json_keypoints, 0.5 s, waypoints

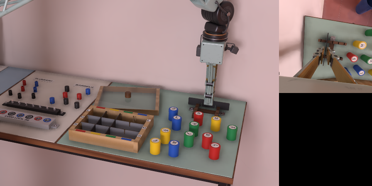R 771 648 44, 0 -1 -100, -17 -99 0, 12. Base. Camera 677 -787 740, -11 89 -43, 99 13 2
{"arm": {"points": [770.4, 648.3, 164.4, 773.6, 663.4, 44.4, 768.3, 631.8, 44.5]}, "base": [0.0, 0.0, 0.000]}

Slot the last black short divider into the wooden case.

{"arm": {"points": [770.4, 648.0, 168.1, 772.7, 657.2, 48.0, 769.3, 637.5, 48.1]}, "base": [-0.1, 0.0, 0.000]}
